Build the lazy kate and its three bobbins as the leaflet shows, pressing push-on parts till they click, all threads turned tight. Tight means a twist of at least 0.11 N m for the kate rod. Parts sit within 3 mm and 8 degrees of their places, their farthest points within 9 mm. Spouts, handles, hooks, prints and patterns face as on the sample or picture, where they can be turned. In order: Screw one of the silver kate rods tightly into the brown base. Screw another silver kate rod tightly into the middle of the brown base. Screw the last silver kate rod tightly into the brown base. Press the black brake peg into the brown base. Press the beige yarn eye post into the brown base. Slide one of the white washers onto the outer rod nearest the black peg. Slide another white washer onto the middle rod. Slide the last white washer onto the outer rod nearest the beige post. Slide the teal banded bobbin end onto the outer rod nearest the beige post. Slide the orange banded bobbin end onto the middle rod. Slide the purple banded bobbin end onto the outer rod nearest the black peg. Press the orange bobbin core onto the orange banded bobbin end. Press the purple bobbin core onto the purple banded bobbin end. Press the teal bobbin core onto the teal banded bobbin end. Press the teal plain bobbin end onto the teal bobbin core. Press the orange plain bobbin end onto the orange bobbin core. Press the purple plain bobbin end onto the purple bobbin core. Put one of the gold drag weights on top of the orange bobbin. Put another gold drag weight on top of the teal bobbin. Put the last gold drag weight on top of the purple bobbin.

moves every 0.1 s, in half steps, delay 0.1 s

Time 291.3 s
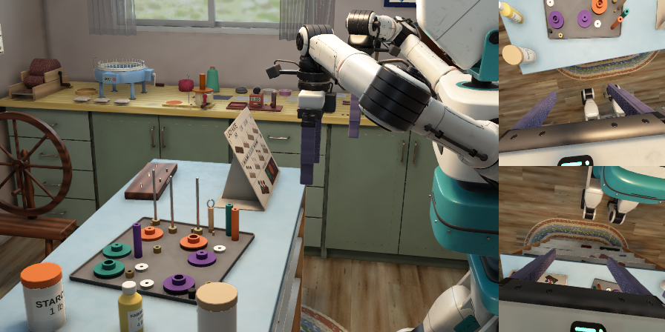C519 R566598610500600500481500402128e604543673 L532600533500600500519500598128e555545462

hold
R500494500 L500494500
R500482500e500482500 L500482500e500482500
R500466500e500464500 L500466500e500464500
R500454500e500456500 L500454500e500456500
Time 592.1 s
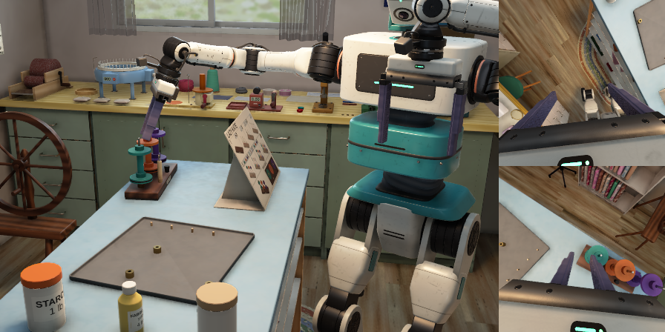C519 R422617651464593490471500596040e499568710 L582583522500600500418500557128e655528514

R508530399498488499500
R508532399500488500500
R508534399500488500500
R508534399500488500500
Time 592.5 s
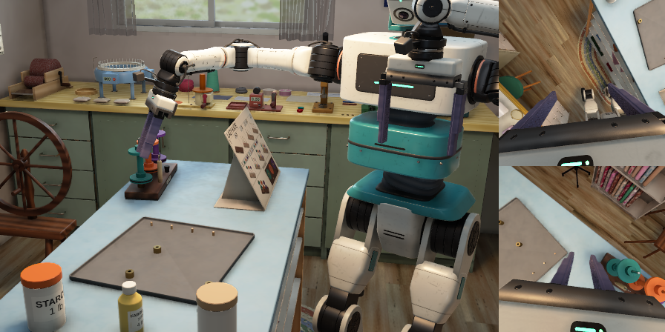C519 R424624628466593486462500593040e489563700 L582583522500600500418500557128e655528514

R507532401497488501500
R509534401497488501500
R510532400500488500500e468486421
R509530397500488500492e470488417
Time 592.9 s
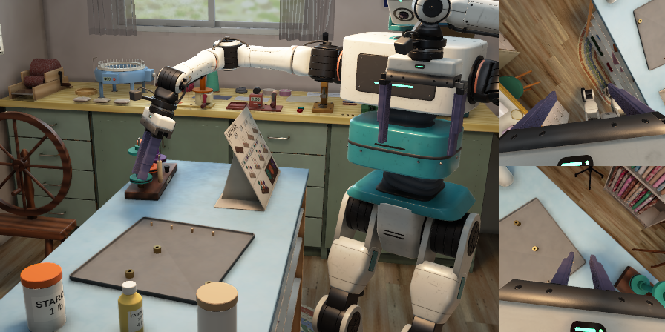C519 R426632606467593483454500589040e480560685 L582583522500600500418500557128e655528514

R506528398497488501500e476490413
R509532401498488499500e481498415
R508530399500488500500e487506411
R509532397499488502500e493508406
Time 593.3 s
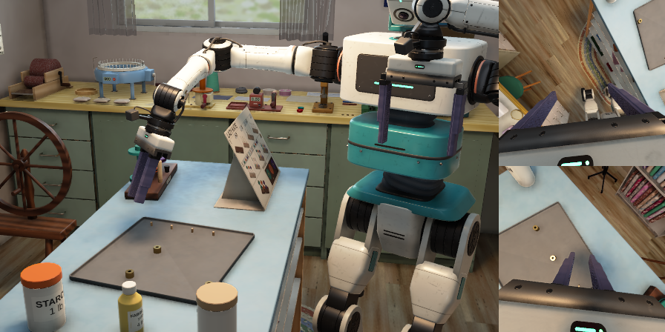C519 R428639583469593480446500584032e474558665 L582583522500600500418500557128e655528514

R509530397499488502500
R510530400500488500500
R508530399498488499500
R507530401497488501500
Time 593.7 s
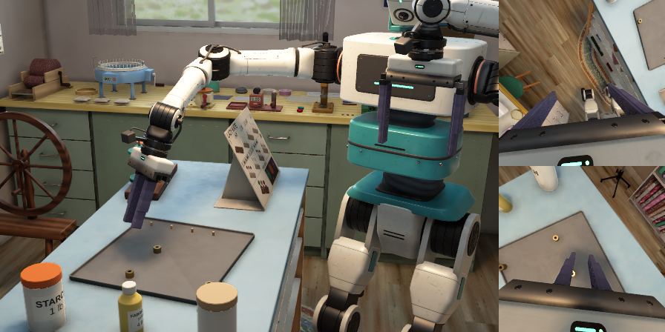C519 R430646560471593478439500579032e474561642 L582583522500600500418500557128e655528514

R507526413499488502500
R506520428499490502500
R503514450 L500500500
R501510468499496502500
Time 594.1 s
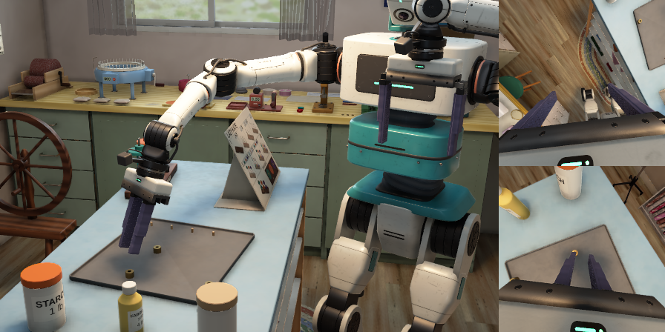C519 R432652540473593475432500573032e480568623 L582583522500600500418500557128e655528514

R500506481
R501504490
hold
hold
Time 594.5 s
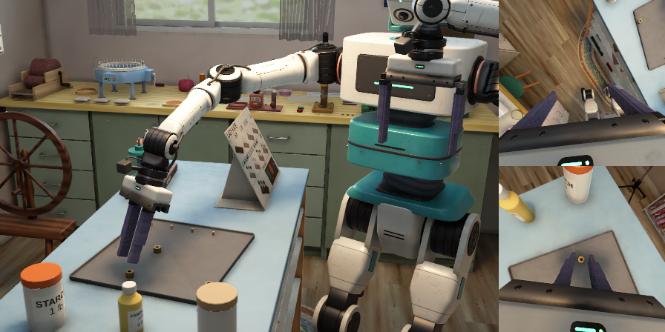C519 R432654535473593475431500572032e483570617 L582583522500600500418500557128e655528514

hold
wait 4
R498498499
hold
hold
